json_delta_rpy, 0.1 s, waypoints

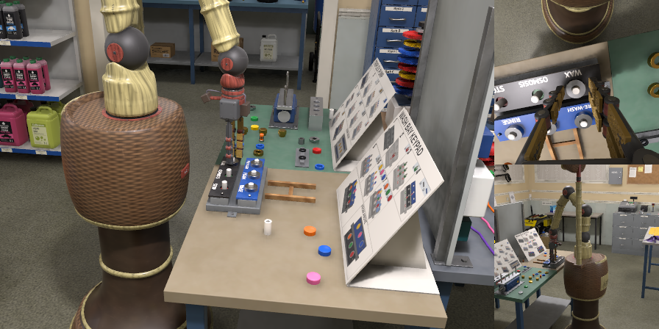R 368 -38 897, 0 1 -100, 3 100 1, 43. Base. Camera 736 -1305 1498, -22 87 -43, 97 26 2

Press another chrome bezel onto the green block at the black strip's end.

{"arm": {"position": {"x": 0.2, "y": 0.1, "z": -4.8}, "grip": 0.02}, "base": {"forward": 0.7, "left": 0.0, "turn_left": 0.0}}
